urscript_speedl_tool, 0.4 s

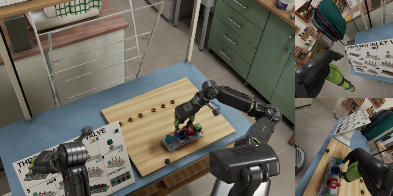R 198 1147 894, -3 100 -1, -94 -3 -34, 16, tips 15 25 124, 15 69 125, 6 43 72, -10 40 64, -22 40 57. L -259 916 521, 0 100 0, 91 0 -42, 96, tips 15 12 123, 21 -106 124, 4 -106 125, -13 -107 122, -28 -104 102. Base. Camera 1287, 3 73 68, 100 -3 0

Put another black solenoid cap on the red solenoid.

speedl(in_tool([0.075, 0.091, 0.049, 0.00, 0.01, -0.46]), a=5) # right
rq_move(208) # right
set_thumb([0.000, 0.000, 0.000]) # right
set_index([0.000, 0.000, 0.000]) # right
set_middle([-0.001, 0.003, 0.006]) # right
set_ring([0.000, 0.000, 0.004]) # right
set_little([0.001, -0.002, 0.003]) # right
speedl(in_tool([0.000, 0.000, 0.000, 0.00, 0.00, 0.00]), a=5) # left
rq_move(0) # left
set_thumb([0.000, 0.000, 0.000]) # left
set_index([0.000, 0.000, 0.000]) # left
set_middle([0.000, 0.000, 0.000]) # left
set_ring([0.000, 0.000, 0.000]) # left
set_little([0.000, 0.000, 0.000]) # left
set_base([0.000, 0.000, 0.000])
